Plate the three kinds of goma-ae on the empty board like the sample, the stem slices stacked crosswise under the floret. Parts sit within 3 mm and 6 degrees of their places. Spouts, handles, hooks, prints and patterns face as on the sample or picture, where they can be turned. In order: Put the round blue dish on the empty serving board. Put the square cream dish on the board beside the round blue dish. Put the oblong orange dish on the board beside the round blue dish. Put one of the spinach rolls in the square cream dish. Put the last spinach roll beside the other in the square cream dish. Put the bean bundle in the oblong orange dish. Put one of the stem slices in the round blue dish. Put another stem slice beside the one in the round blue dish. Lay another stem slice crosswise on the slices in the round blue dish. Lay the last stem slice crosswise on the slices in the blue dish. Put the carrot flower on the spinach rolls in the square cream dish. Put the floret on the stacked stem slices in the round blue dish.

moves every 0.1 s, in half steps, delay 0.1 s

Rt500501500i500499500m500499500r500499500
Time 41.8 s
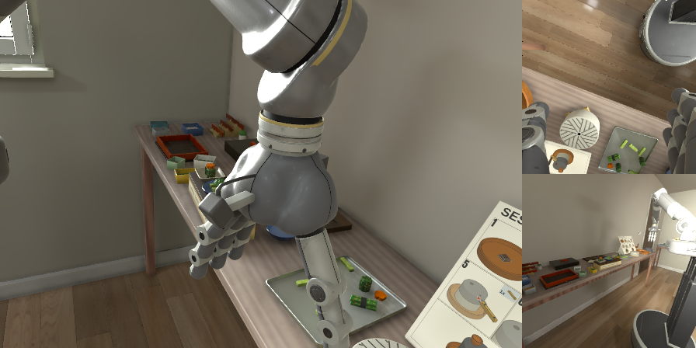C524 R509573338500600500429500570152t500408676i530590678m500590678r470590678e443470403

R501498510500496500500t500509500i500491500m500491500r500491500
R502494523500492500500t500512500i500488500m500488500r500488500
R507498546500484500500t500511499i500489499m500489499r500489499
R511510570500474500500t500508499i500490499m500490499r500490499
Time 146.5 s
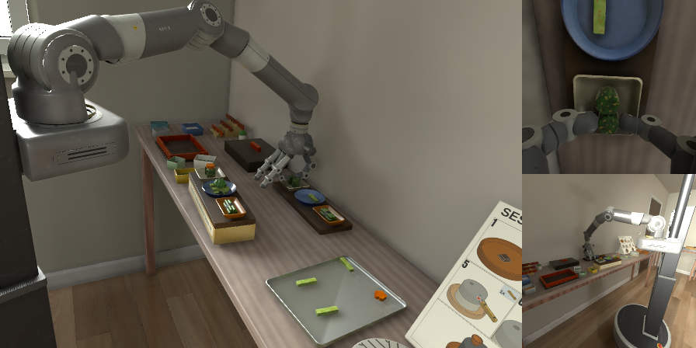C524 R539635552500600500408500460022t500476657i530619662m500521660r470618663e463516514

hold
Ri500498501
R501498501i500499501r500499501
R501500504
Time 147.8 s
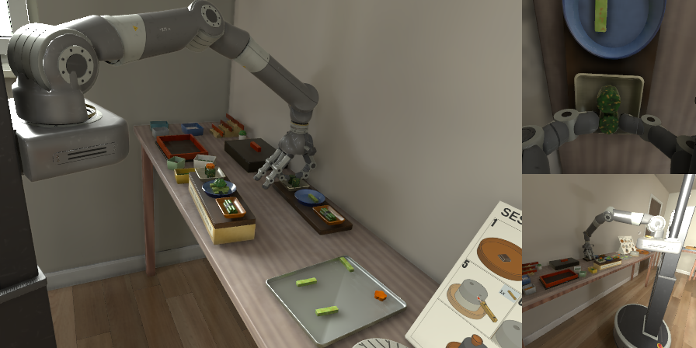C524 R540635552500600500408500460021t500477658i530613666m500521660r470618663e463516514

Rm500498499
Rt500502499
R500500500
hold
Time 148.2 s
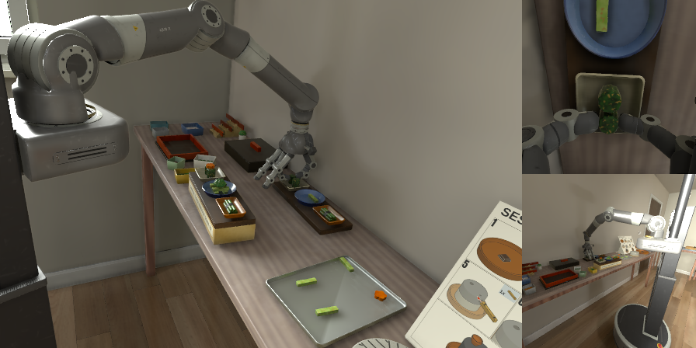C524 R540635552500600500408500460020t500477658i530613666m500520660r470618663e463517514

hold
Rt500501500m500499500
Rt500499500m500499500
Rt500498500m500502500
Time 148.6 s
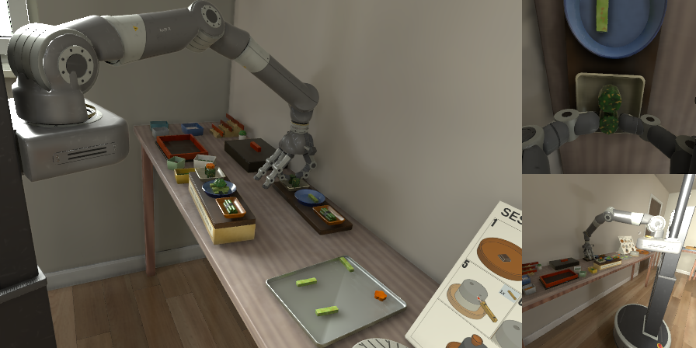C524 R540635552500600500408500460020t500477657i530613666m500520660r470618663e463517514

Rt500497500m500503500
Rt500496500m500505499
Ri500501499m500504500r500501499
Ri500506495r500504497
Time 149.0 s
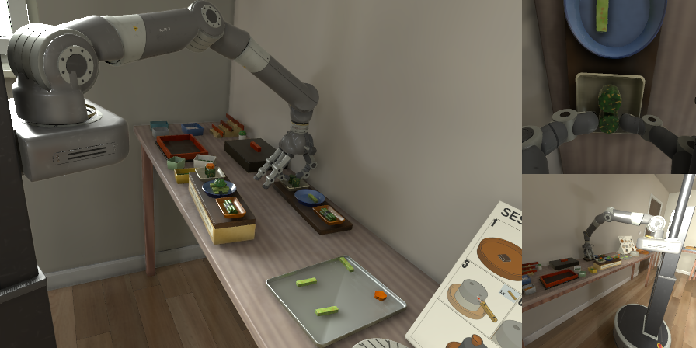C524 R540635552500600500408500460025t500475658i530613666m500523660r470618663e463517514

Ri500509493r500505495
Ri500509493r500505495
R500498500i500507495
R500494500i500504497r500503498
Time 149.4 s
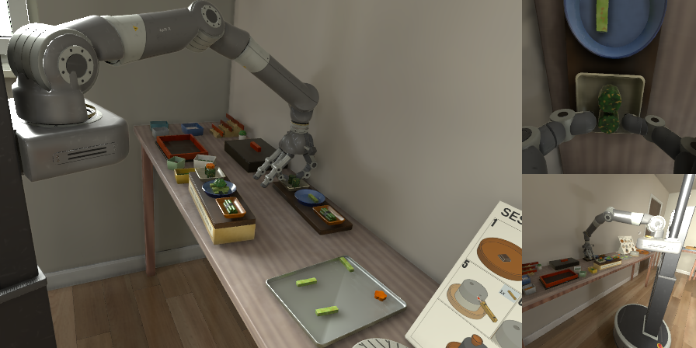C524 R540635552500600500408500460029t500473657i530620660m500525660r470621659e463517514

R500486500i500502498
R500478500
R500470500
R499470499i500504496
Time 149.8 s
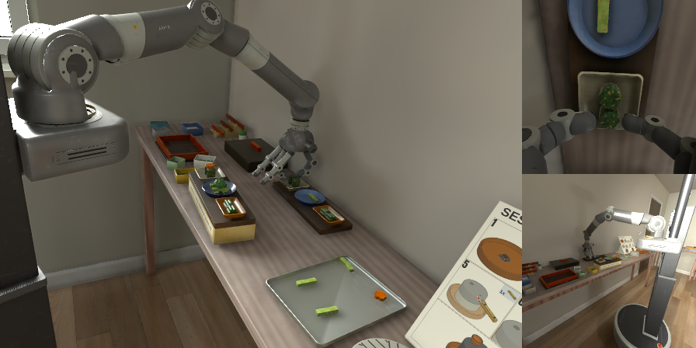C524 R540632552500600500408500460030t500472657i530622659m500525660r470625657e463515514

R500474500i500505496
R499480501
hold
Ri500501499
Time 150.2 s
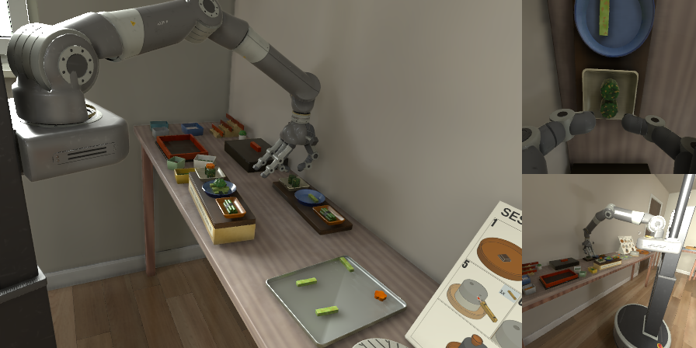C524 R540626552500600500408500460030t500472657i530624658m500525660r470624657e461511514

R501500499
hold
hold
R500492489500496500500t500504500m500496500
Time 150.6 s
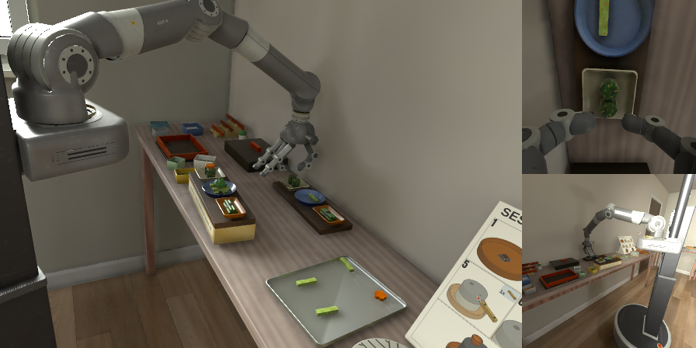C524 R540626552500600500408500460030t500472657i530625657m500525660r470624657e461511514

R499482473500492500500t500505500m500495500
R500474445500482500500
R500474418500474500500t500504500m500495500e508430468
R499476402500468500500e511426459
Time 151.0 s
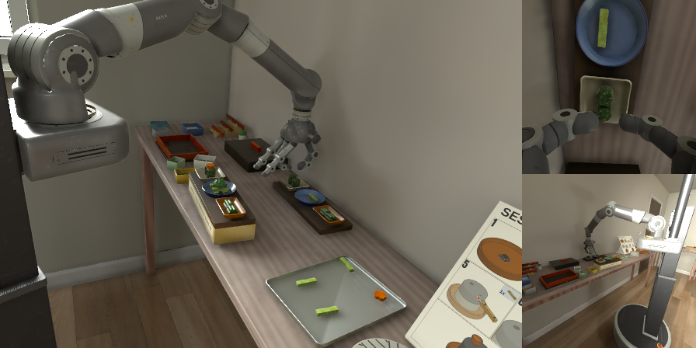C524 R540623546500600500411500454022t500476657i530625657m500521660r470624657e461505512

R500480395500466500500t500503500
R499486397499464501500t500499500i500499501
R499488397499464501500t500500499i500496503m500498499r500497502
R500492395499464501500t500499500i500499500m500499500r500500499
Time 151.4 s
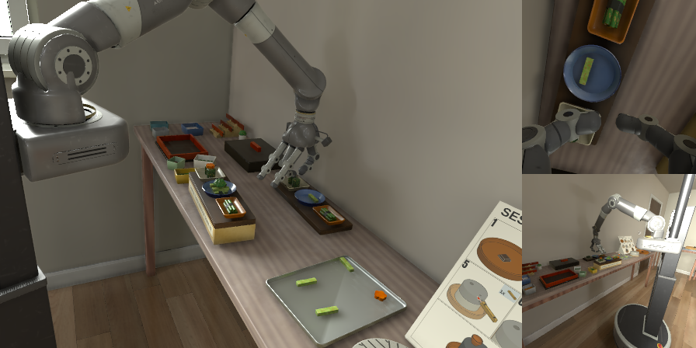C524 R540619524500600501426501433016t500478658i530625657m500518660r470624657e464489503

R500496395500464500500t500501499i500498502m500498499r500499501
R499500400500464500500t500501500i500503498m500499500r500502498
R500502401499464501500i500498502m500498500r500497503
R500502401499464501500t500502501i500501499m500501501r500500499
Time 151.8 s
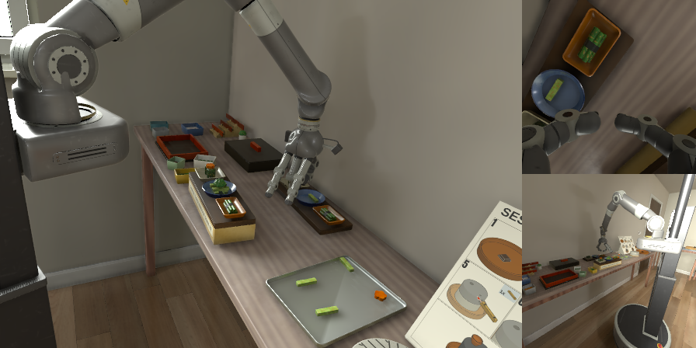C524 R540618501501600501448501415015t500478657i530624658m500517659r470625657e469480490

R499504402499464501500r500505496
R500506401500466500500i500505496r500505496
R500508401500466500500r500505496
R499510400500464500500r500503497
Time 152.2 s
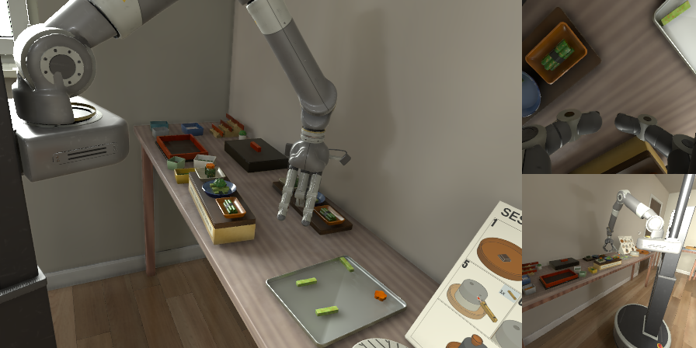C524 R540619480500600500473500404014t500480658i530622659m500517660r470622659e475475477

R499512400500464500500i500501499
R498516398499464501500
R500520398499464501500r500503497e528500422
R500526398500464500500e529506417
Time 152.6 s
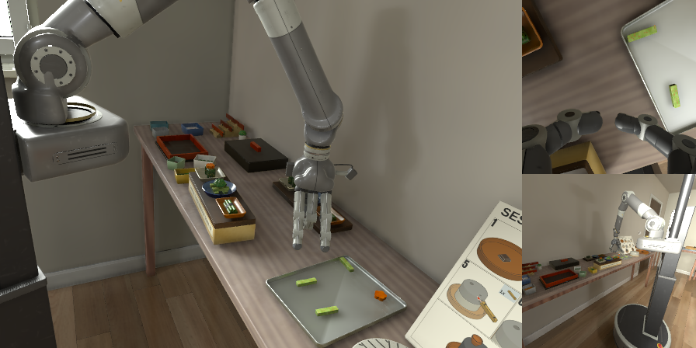C524 R539621457500600500501500400014t500480658i530625657m500517660r470622659e480473462

R500528398500466500500e527512420
R499530408500470500500e523516429
R498528422500476500500
R500526448500484500500
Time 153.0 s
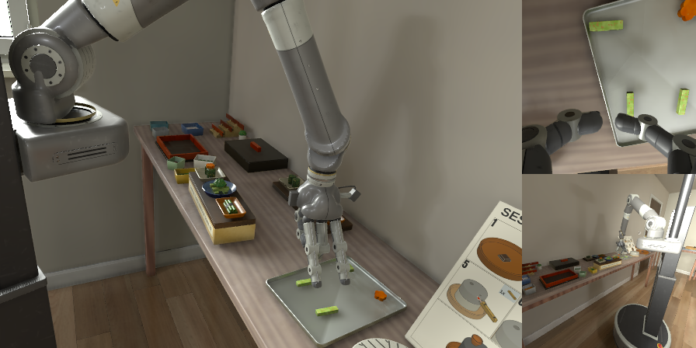C524 R539628436500600500527500404014t500480658i530625657m500517660r470622659e486476445

R500522470500490500500
R500512489
R500502497
hold
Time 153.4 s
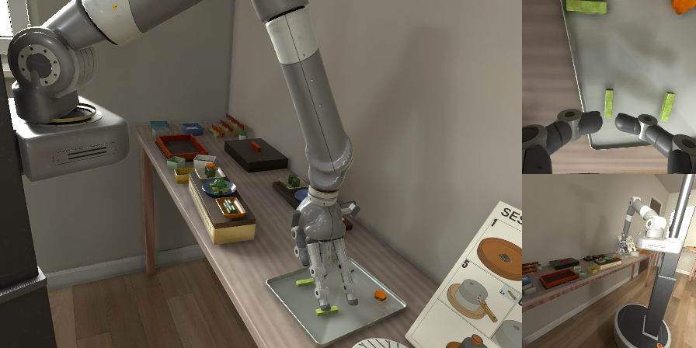C524 R539632428499600501536501407014t500480658i530625657m500517660r470622659e489479438

hold
R500514500499500499500
R500528500
R500534500
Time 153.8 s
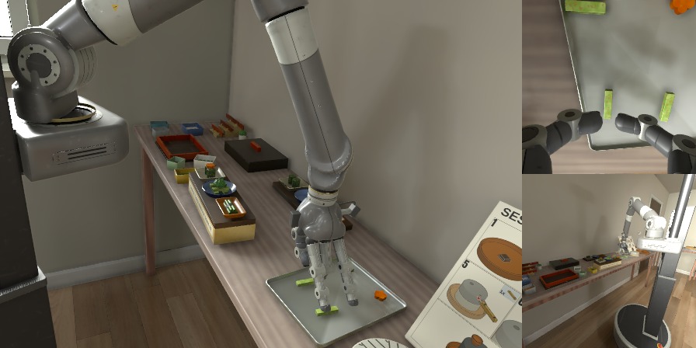C524 R539633427500600500535500406014t500480658i530625657m500517660r470622659e489479438

R501530501
R499524501
R500514500
R500506500
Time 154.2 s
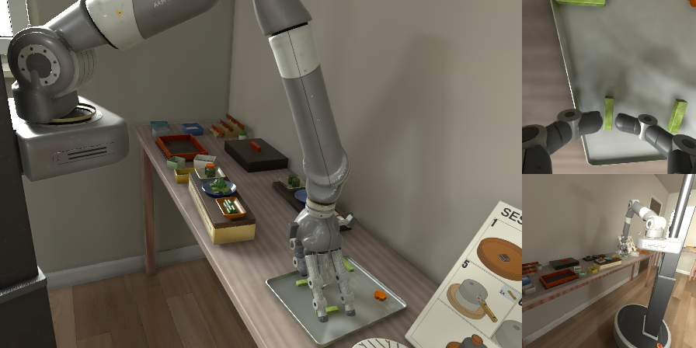C524 R539640428500600500535500406014t500480658i530625657m500517660r470622659e492484438

R499502499
hold
R500500500
Rt500504500m500496500r500503497
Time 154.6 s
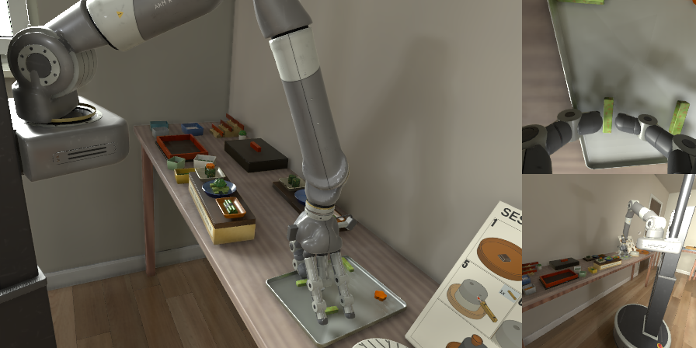C524 R539641427500600500535500406014t500480658i530625657m500517660r470622659e493485438

Rt500505500m500495500
Rt500505500m500495500
Rt500504500m500495500r500503497
Rt500504500m500495500
Rt500499500m500499500
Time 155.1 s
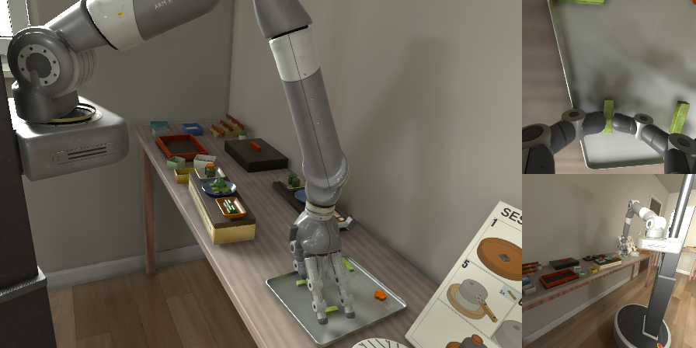C524 R539641428500600500535500406004t500485658i530625657m500512661r470621660e493485438

Rt500500499i500497502m500498498r500502498
R500494500i500496504r500501499
R500488500t500502498i500494505m500497498r500499500
R499478501t500503499i500494505m500497499
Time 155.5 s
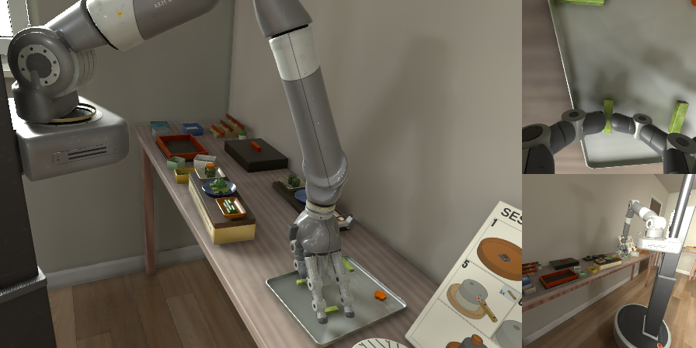C524 R540640428500600500535500406004t500484658i530622659m500512660r470620661e493485438

R499472501i500496503r500501499
R500466500t500502499i500497502
R500468500
R500480500
